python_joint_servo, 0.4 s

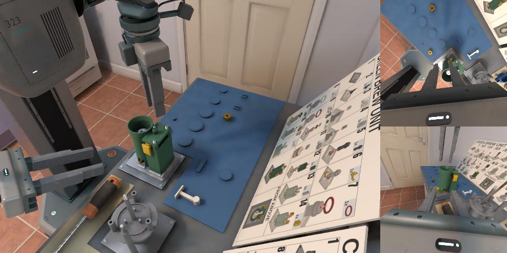R joints 73 86 -94 141 -59 11 -52, 435 -191 99, 39 86 -34, 91 -42 0, 46. L joints 108 13 -91 106 -73 88 -30, 499 -32 159, 1 0 -100, 85 -53 0, 33. Torso joints 620. Camera 808 -386 538, -38 61 -70, 87 49 -4
right.servo_j([1.266, 1.510, -1.648, 2.462, -1.033, 0.192, -0.899])
right.gripper.move(0.046)
left.servo_j([1.880, 0.234, -1.592, 1.849, -1.277, 1.540, -0.527])
left.gripper.move(0.033)
torso.move(0.620)

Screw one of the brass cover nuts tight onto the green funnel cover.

right.servo_j([1.266, 1.510, -1.649, 2.462, -1.035, 0.192, -0.898])
left.servo_j([1.904, 0.309, -1.677, 1.983, -1.284, 1.445, 0.179])
